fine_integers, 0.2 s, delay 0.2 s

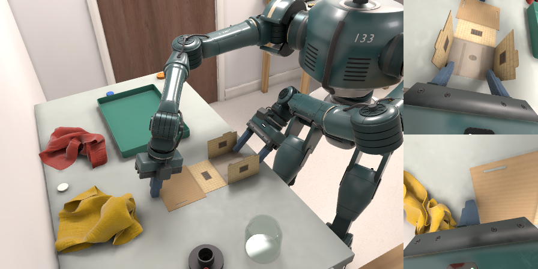R 627 -213 14, 24 -11 -97, -90 35 -26, 0. L 367 -111 20, 65 -27 -71, -36 -93 2, 74. Base. Camera 972 330 674, -56 -57 -61, -68 73 -5
62739,-21280,1407,-16899,24625,-3404,0,36677,-11142,2048,27217,-4983,11211,7444,0,0,0

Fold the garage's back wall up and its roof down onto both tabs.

62759,-21275,1069,-16900,24634,-3403,34,36621,-11146,941,27212,-4978,11204,7444,0,0,0
